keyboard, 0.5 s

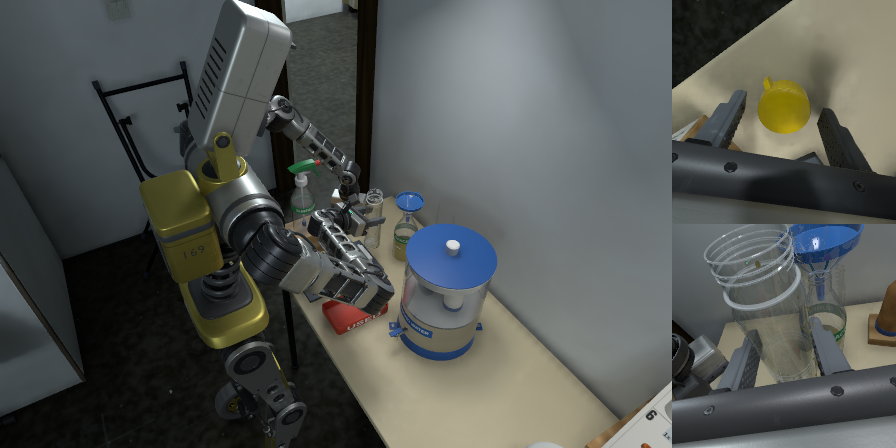R 107 967 1084, 76 34 56, 59 1 -81, 47. L 32 1128 1226, 0 100 0, 96 0 -27, 72. Base. Camera 1151, -1 68 73, 100 1 0

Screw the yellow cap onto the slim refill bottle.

R> x9 L> f7 x32
